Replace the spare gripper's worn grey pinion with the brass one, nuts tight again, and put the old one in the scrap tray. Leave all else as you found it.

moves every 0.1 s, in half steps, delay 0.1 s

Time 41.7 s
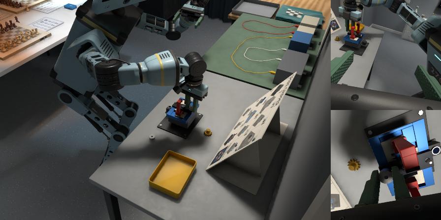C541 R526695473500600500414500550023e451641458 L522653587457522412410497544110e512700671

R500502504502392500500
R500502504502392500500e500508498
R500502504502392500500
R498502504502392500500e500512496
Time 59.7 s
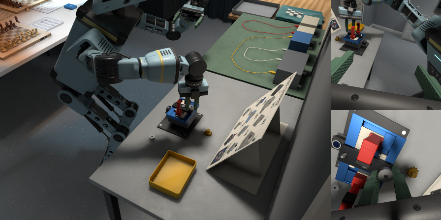C541 R526694473500600500597500525024e450636460 L522653587457522412410497544110e512700671

R498500502500388500500
R498500502500388500500
R498500500500388500500
R498500500500388500500e498510496
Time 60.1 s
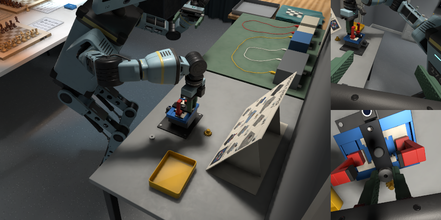C541 R526694474500600500547500588024e451638459 L522653587457522412410497544110e512700671

R498500500500388500500
R498500500500388500500e498516494
R498500500500388500500
R498500500500388500500
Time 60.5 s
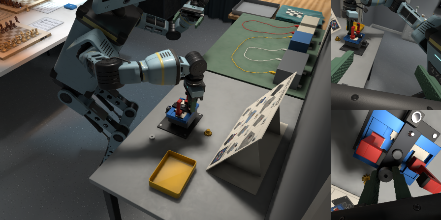C541 R526694474500600500466500594024e451640459 L522653588457522412410497544110e512700671

R498500500500388500500
R498500498502388500500e498512496
R498500498502388500500
R498500498500388500500
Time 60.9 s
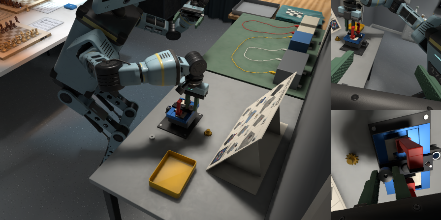C541 R526694474500600500407500537024e451642458 L522653588457522412410497544110e512700671

R498500498500388500500
R498500498500388500500e502508498
R498500498500388500500
R498500498500388500500
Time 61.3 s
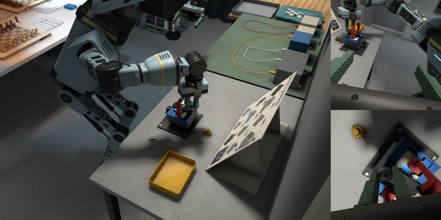C541 R526694474500600500410500456024e451643458 L522653588457522412410497544110e512700671

R500500498500388500500e500510498
R500500498500388500500
R500500498500396498500
R500500498500434498500
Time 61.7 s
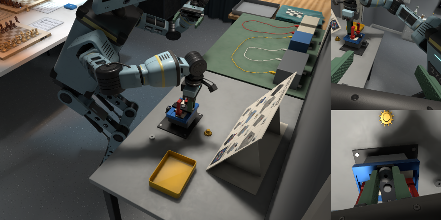C541 R526694474499600500472500404024e451645458 L522653588457522412410497544110e512700671

R500500500500484500514
R500500500500542500505e502500500
R500500500500588500500
R500500500500608500500e498498500
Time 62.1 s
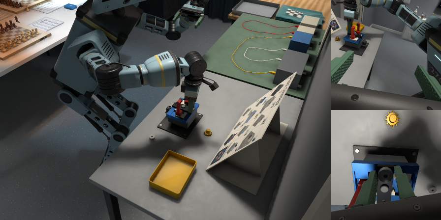C541 R526694474500600500468500405029e451645457 L522653587457522412410497544110e512700671

R500500500500612500500
R500500500500612500500
R500500500500612500500e500492502
R500500500500612500500
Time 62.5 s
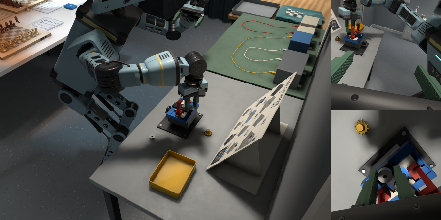C541 R526694474500600500408500460029e451643458 L522653587457522412410497544110e512700671

R500500500500612500500e498498500
R500498500500612500500
R500502500500612500500
R502500500500612500500e500494502
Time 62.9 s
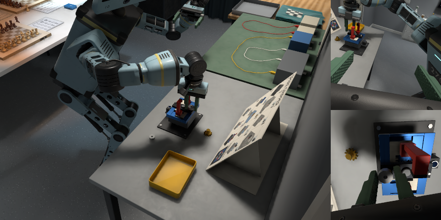C541 R526694473500600500409500541029e451642458 L522653587457522412410497544110e512700671

R500500502500612500500
R500500500500612500500
R500498500500612500500e500494502
R500500500500612500500
